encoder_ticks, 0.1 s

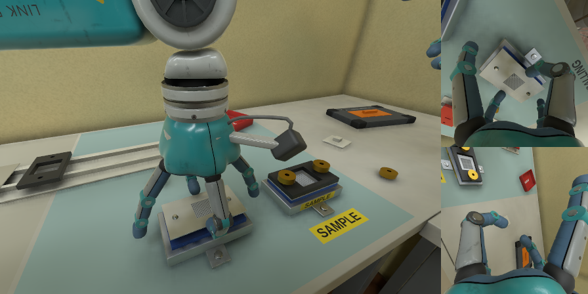R joints 21 108 -27 127 -69 24 -123, 433 -342 197, 58 50 -64, 77 -59 24, 31, tips 0 -23 112, 96 0 108, 0 22 111, -95 0 110. L joints 74 19 -73 102 -105 92 -66, 345 -7 34, 0 0 -100, -95 -32 0, 49, tips 0 31 112, 76 0 122, 0 -31 113, -75 0 122. Torso joints 450. Base. Head -6 29. Camera 167 -10 220, 87 -10 -48, -11 -99 0
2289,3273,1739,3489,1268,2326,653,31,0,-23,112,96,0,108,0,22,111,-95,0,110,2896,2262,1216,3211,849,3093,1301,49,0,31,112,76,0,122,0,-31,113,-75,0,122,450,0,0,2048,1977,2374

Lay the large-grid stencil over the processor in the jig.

2289,3273,1739,3489,1268,2326,653,31,0,-23,112,96,0,108,0,22,111,-97,0,108,2891,2261,1211,3210,844,3089,1301,34,0,27,111,76,0,122,0,-24,110,-76,0,122,450,0,0,2048,1977,2374
